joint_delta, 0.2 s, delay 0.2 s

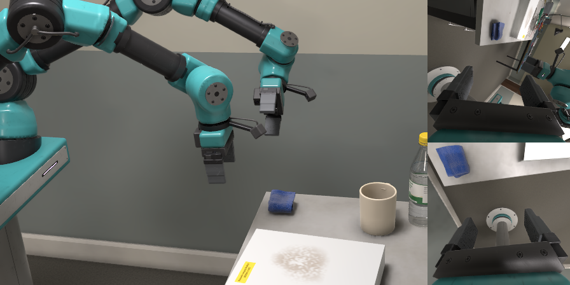R joints -21 52 86 -26 49 35, 700 -34 912, 6 1 -100, 7 -100 0, 90. L joints 12 55 62 42 72 -25, 740 262 897, 8 -86 -51, 4 -51 86, 91. Camera 1155 -1371 1643, -30 85 -43, 95 29 -8

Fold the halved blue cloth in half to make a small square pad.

done
